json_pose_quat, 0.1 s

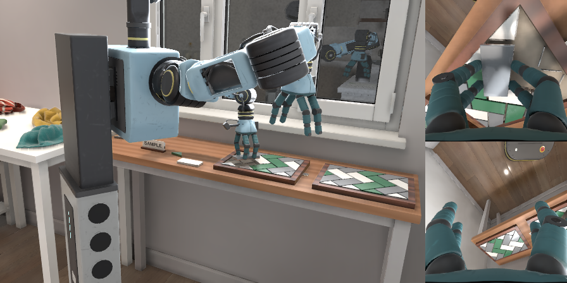R 353 -312 274, 0 0 -100, 0 100 0, 112, tips 19 -66 131, 19 66 131, -19 66 131, -19 -66 131. L 494 66 57, -4 -16 -99, 21 96 -17, 39, tips 19 28 131, 19 -27 131, -19 -28 131, -19 28 131. Base. Camera -346 -1018 506, 51 81 -28, 85 -53 3
{"right": {"position": [0.353, -0.312, 0.274], "rotation": [0.001, 0.000, -1.000, -0.001], "gripper": 0.112, "thumb": [0.019, -0.066, 0.131], "index": [0.019, 0.066, 0.131], "middle": [-0.019, 0.066, 0.131], "ring": [-0.019, -0.066, 0.131]}, "left": {"position": [0.494, 0.066, 0.057], "rotation": [0.011, -0.105, -0.991, 0.083], "gripper": 0.039, "thumb": [0.019, 0.028, 0.131], "index": [0.019, -0.027, 0.131], "middle": [-0.019, -0.028, 0.131], "ring": [-0.019, 0.028, 0.131]}, "base": [0.000, 0.000, 0.000]}

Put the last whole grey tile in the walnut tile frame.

{"left": {"position": [0.494, 0.067, 0.055], "gripper": 0.025, "thumb": [0.019, 0.021, 0.129], "index": [0.019, -0.015, 0.128], "middle": [-0.019, -0.015, 0.128], "ring": [-0.019, 0.015, 0.128]}}
